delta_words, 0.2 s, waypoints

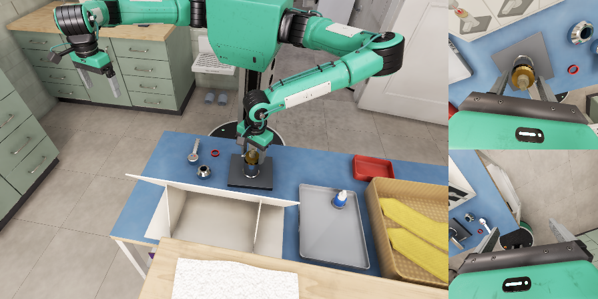R -398 458 712, 0 100 0, -90 0 44, 110. L 89 650 590, 0 100 0, -75 1 66, 62. Camera 759, -1 72 69, 100 1 0

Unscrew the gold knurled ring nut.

R right 0 tipaway 0 L cw 27
